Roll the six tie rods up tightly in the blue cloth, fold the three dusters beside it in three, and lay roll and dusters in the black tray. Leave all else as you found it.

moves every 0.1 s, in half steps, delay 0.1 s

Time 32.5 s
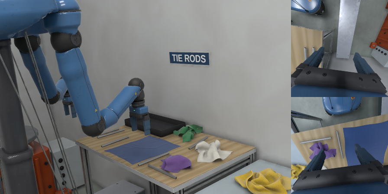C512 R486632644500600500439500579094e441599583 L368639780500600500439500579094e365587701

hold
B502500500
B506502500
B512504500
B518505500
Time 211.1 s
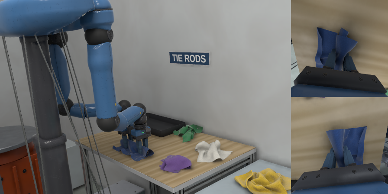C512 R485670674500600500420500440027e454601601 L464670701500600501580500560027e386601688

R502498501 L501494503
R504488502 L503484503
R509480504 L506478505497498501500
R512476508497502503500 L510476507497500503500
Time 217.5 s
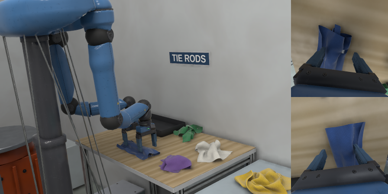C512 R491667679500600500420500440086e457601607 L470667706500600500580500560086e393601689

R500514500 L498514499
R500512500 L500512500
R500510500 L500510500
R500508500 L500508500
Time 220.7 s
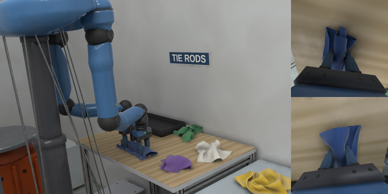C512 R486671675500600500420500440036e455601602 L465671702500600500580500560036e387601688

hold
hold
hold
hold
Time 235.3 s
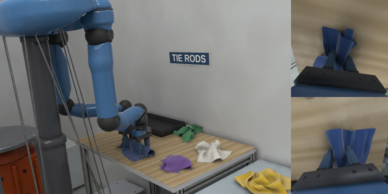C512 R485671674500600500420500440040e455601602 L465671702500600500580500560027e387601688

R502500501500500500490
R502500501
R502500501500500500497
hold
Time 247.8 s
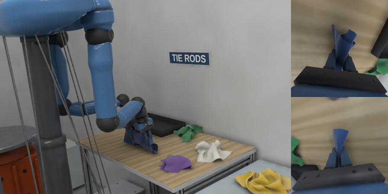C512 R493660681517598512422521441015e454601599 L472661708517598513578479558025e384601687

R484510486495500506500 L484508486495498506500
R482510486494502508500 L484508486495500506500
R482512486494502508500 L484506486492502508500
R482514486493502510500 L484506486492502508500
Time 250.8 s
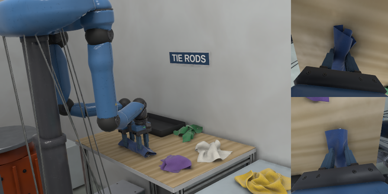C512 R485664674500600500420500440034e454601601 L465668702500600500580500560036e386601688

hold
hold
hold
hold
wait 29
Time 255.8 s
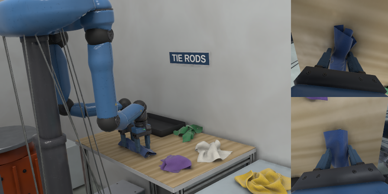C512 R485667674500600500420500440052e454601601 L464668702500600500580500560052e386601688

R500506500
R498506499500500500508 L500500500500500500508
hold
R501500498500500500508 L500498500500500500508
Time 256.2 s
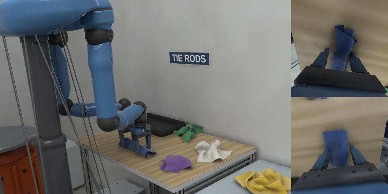C512 R485668674500600500420500440066e454601601 L464668702500600500580500560066e386601688

L500494500
R498496499 L500494500
L500496500
R500498500
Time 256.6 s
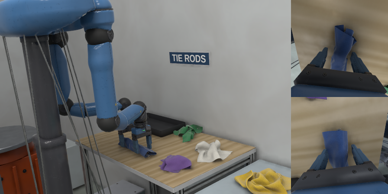C512 R485667674500600500420500440074e454601600 L464668702500600500580500560074e386601688

hold
hold
R502484501500500500504
R503470497500500500506
R509466489506500505500
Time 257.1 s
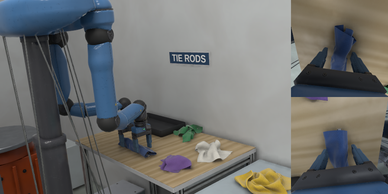C512 R485665674500600500420500440074e454601600 L464667702500600500580500560074e386601688

R515470481513500510500
R526480470519500515500
R532488462522500519500
R531496464523500517500
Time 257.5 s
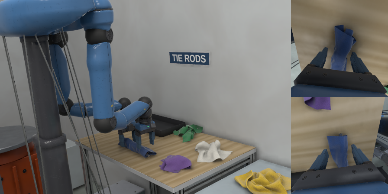C512 R489660670493599509420500440074e451601596 L464667702500600500580500560074e386601688

R528500466523500517500
R525504469522500519500
R523506473524500519500
R523508473525500518500
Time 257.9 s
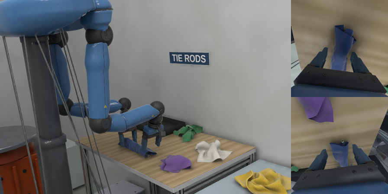C512 R496660661477593529420499439080e446600596 L464667702500600500580500560074e386601688

R524508471525500518500
R523508473523500517500
R521506478519500515500
R512502488511500509500
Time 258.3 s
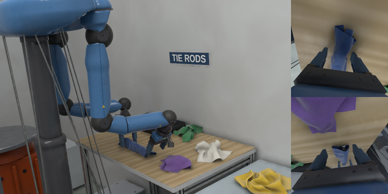C512 R501661656465581546421500439080e447601600 L464667702500600500580500560074e386601688

hold
hold
hold
hold
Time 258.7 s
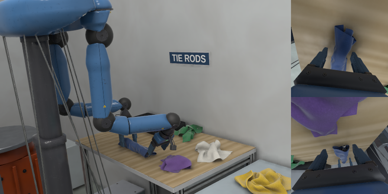C512 R502661655462579549421500439080e449601601 L464668702500600500580500560074e386601688

hold
hold
hold
hold
hold
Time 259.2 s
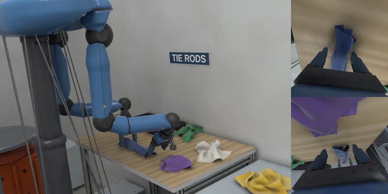C512 R502662655463579548421500439080e449601601 L464667702500600500580500560074e386601688

hold
hold
hold
hold
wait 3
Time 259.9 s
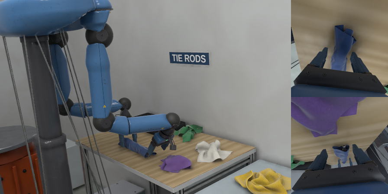C512 R502662655463579548421500439080e449601601 L464667702500600500580500560074e386601688

hold
R501510507489500491495
R504522515479500484490
R505526518473500482500
R507524518474500480486
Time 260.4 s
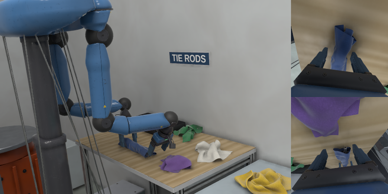C512 R502664656467585542421499439080e449601600 L464667702500600500580500560074e386601688

R505520518478500481500
R502516516481500485500
R498512514489500491500
R492510512
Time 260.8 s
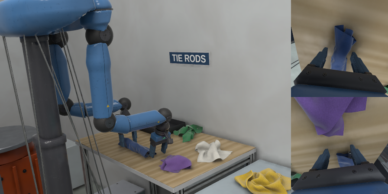C512 R503668660479594527421499439066e451601600 L464668702500600500580500560074e386601688

R491508509
R491504509
R491502511
R491500511
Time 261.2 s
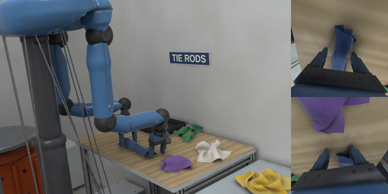C512 R502671663481595524420499439066e451601600 L464667702500600500580500560074e386601688

R491498509
R491498509
R493500510
R493500510
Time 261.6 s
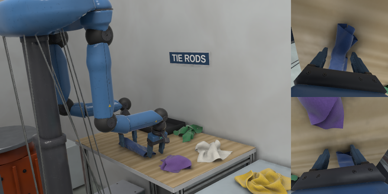C512 R500671665481595524421500439066e451601600 L464667702500600500580500560074e386601688

R491500511
R491500509
R496500505
hold
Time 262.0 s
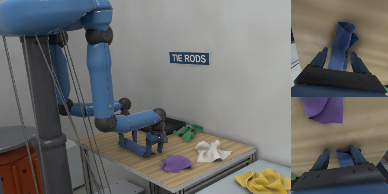C512 R498671667481595524421500439066e451601600 L464667702500600500580500560074e386601688

hold
R505490494
R508480486498500499508
R501470487494500495500
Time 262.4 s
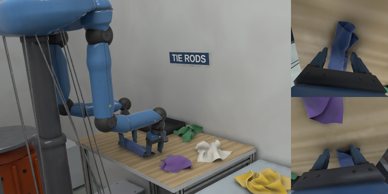C512 R499669666481595524421500439066e451601600 L464668702500600500580500560074e386601688

R491462496487502490516
R478466510482502486500
R467476520482500486519
R461488529483500488500 L498500505
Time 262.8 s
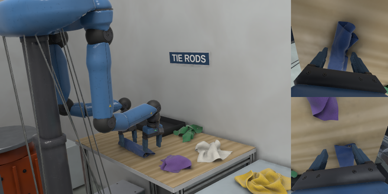C512 R496662667490599514420500440084e450601598 L464667702500600500580500560074e386601688

R460498535487500490504 L498500510500500500503
R460504535486500492500 L500502511
R461508533488500492500 L502504510
R472516525492500494500 L500506509
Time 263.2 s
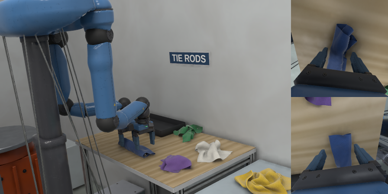C512 R487662674498600503420500440089e453601599 L464668704500600500580500560077e386601687

R483522514 L499508506
R490526507498500499500 L499510502
R497528503 L500510500
R500528500 L500510500
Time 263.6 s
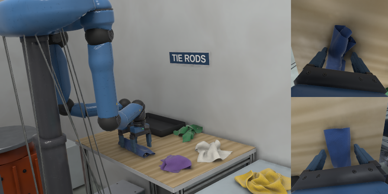C512 R483666677500600499420500440089e455601603 L464670705500600499580500560077e387601688

R500524500502500501495 L500510500500500500495
R498514499 L498506499
R497504497500500500490 L497502497500500500494
L495500496
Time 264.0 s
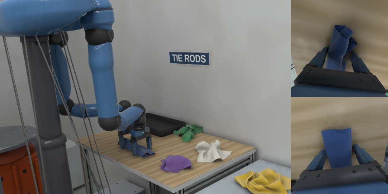C512 R483671677500600500420500440089e455601603 L464672705500600500580500560077e387601688

R496500498500500500495 L495498498500500500494
R496500498 L496498498
R496500498500500500494 L497500497500500500496
L497500497
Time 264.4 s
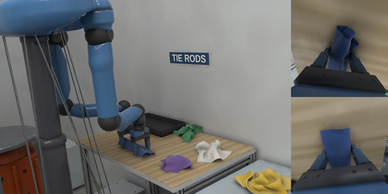C512 R482672676500600500420500440068e455601602 L463672704500600500580500560060e386601687

R497500497500500500495 L496500498500500500496
L496500498
R496498498500500500494 L497498497500500500496
R496498498 L497498497
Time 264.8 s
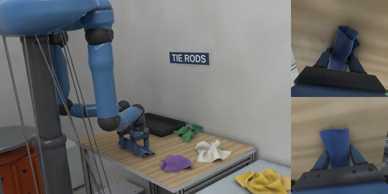C512 R482672676500600500420500440057e455601602 L462672704500600500580500560052e385601687

R497500497500500500495 L496500498500500500496
R497500497 L495500498
R496500498500500500494 L495500496500500500496
R496500498 L495500496
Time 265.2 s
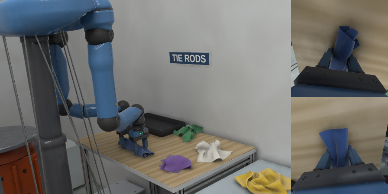C512 R481671675500600500420500440052e455601601 L462672703500600500580500560048e384601687

R497500497500500500494 L496500498500500500495
R497500497 L496500498
R495500496500498500494 L497500497500500500496
L497500497
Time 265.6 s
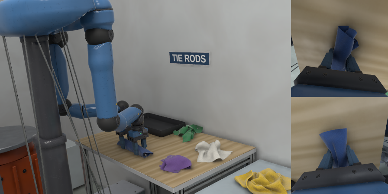C512 R481671675500600500420500440041e454601601 L461672702500600500580500560038e383601687

R495502496500500500492 L496500498500500500494
R494504495 L496500498
R495504496500498500492 L498500499
R495502496497498501500 L501500498500498500494
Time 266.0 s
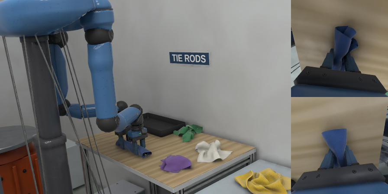C512 R480671675501600501420501441036e454601599 L460672702500600500580500560036e382601687

R495502496 L501500498
R495502496499498502504
R496502498499498502490 L502498501
hold
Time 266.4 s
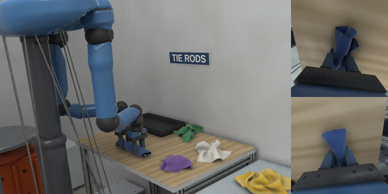C512 R479671674501600500419500441035e454601599 L459672701500600500580500559035e382601687

hold
hold
hold
hold
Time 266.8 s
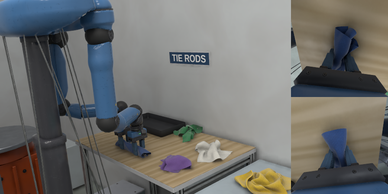C512 R479671674500600500419500441035e454601599 L459672701500600500581500559036e382601687

hold
hold
R498500499
L504500502500498500500
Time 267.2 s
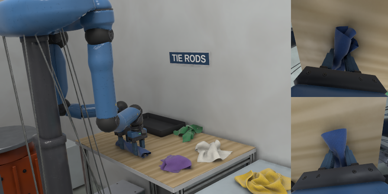C512 R479671674500600500419500441035e454601599 L459672701500600500580500559036e381601687

L502500501
hold
hold
hold
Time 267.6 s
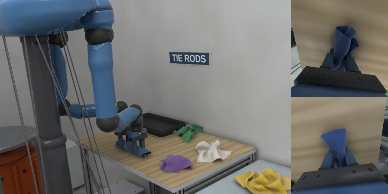C512 R479671674500600500419500441034e454601599 L459672701500600500581500559036e382601687

hold
hold
L502500501500498500504
hold
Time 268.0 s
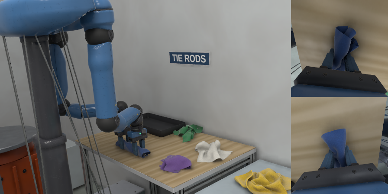C512 R479671674500600500419500441034e454601599 L459672701500600500581500559036e382601687

hold
hold
hold
hold
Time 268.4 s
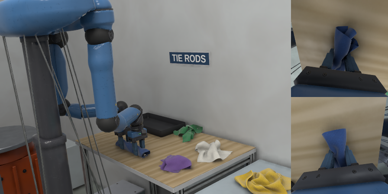C512 R479671674500600500419500441034e454601599 L459672701500600500581500559036e382601687

hold
hold
hold
hold
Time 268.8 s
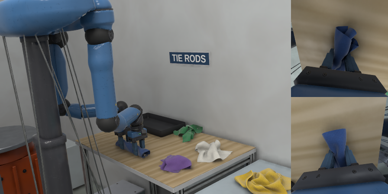C512 R479671674500600500419500441034e454601599 L459672701500600500581500559036e382601687

hold
hold
hold
hold
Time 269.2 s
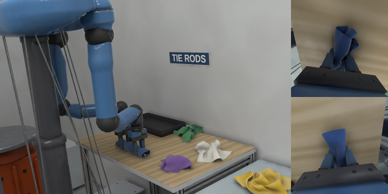C512 R479671674500600500419500441034e454601599 L459672701500600500581500559036e382601687

hold
hold
hold
hold
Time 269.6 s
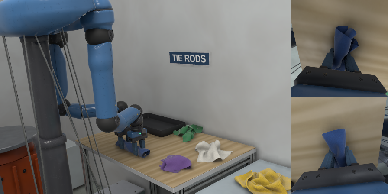C512 R479671674500600500419500441034e454601599 L459672701500600500581500559036e382601687

hold
hold
hold
hold
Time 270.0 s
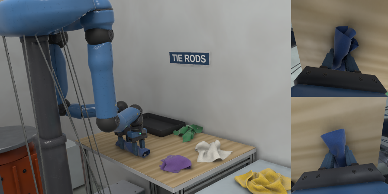C512 R479671674500600500419500441034e454601599 L459672701500600500581500559036e382601687

hold
hold
hold
hold
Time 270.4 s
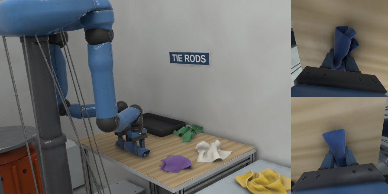C512 R479671674500600500419500441034e454601599 L459672701500600500581500559036e382601687

hold
hold
hold
hold
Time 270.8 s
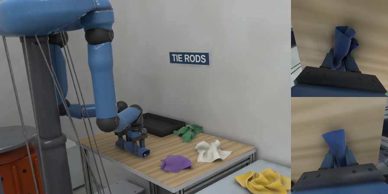C512 R479671674500600500419500441034e454601599 L459672701500600500581500559036e382601687

hold
hold
hold
hold
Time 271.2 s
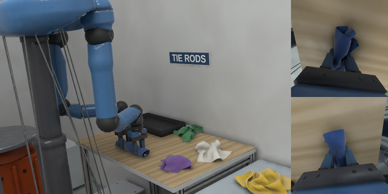C512 R479671674500600500419500441034e454601599 L459672701500600500580500559036e382601687

hold
hold
hold
hold
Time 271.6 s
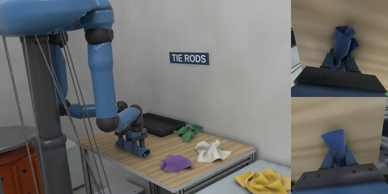C512 R479671674500600500419500441034e454601599 L459672701500600500580500559036e382601687

hold
L502500501
hold
hold
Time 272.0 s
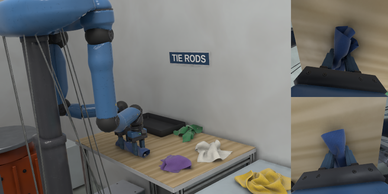C512 R479671674500600500419500441034e454601599 L459672701500600500580500560036e382601687

hold
hold
hold
hold
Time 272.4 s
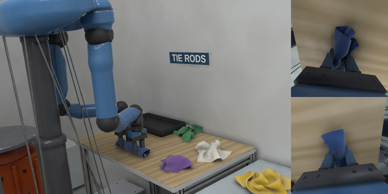C512 R479672674500600500419500441034e454601599 L459672701500600500580500560036e382601687

hold
hold
hold
hold
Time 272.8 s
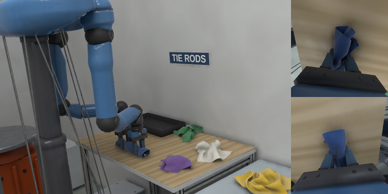C512 R479671674500600500419500441034e454601599 L459672701500600500580500560036e382601687

hold
hold
hold
hold
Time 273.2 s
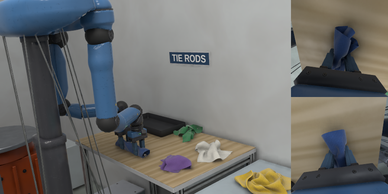C512 R479672674500600500419500441034e454601599 L459672701500600500580500560036e382601687

hold
R498500499500496500510
hold
R498500499500498500509
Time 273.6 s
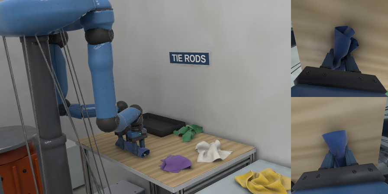C512 R479671674500600500419500441034e454601599 L459672701500600500580500560036e382601687

R495500498
R492500494500496500516
R492498494
R492496494 L502500501501498498504
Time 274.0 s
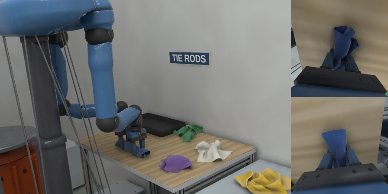C512 R478672673500600500420500440043e454601598 L459672701499600500581501559035e382601687

R494494495 L501500503501496498500
R495494496
R496492498
R496490498
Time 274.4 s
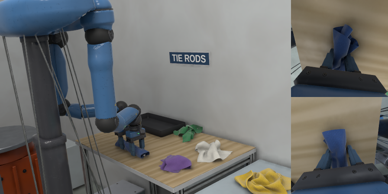C512 R477670672500600500420500440051e453601597 L459672701500600500581500559035e382601687

R497490497
R495490496
R495490496
R495490496
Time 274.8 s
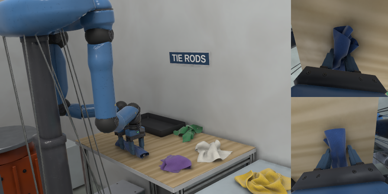C512 R477668672500600500420500440051e453601596 L459672701500600500581500558035e382601687

R495490496
R494490495
R494492495
R495490498
